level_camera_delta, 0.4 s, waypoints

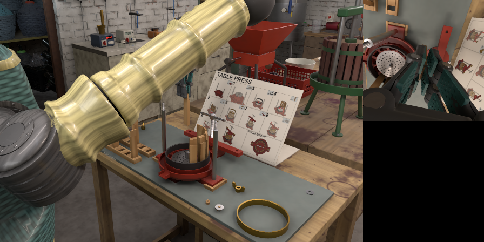R 7 394 1210, -1 100 1, 77 0 63, 6. Base. Camera 652, 0 39 92, 100 0 0

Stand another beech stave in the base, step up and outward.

R516496421500448500494 B500500500
